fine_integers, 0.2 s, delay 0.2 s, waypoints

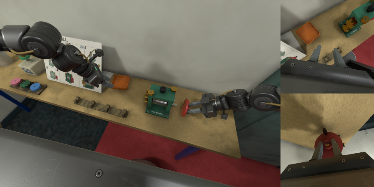R 477 -177 925, 5 70 -71, -100 8 0, 28. L 464 247 1046, 33 -39 -86, -76 -65 0, 41. Base. Head 12 54. Camera 121 15 1485, 57 13 -81, 21 -98 0
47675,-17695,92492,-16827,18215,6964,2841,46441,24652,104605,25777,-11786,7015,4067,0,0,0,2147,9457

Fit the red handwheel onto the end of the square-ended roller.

47970,-14355,92492,-16817,18191,6964,0,46452,24764,104575,25853,-11822,6897,4067,-1,0,-3,2096,9444
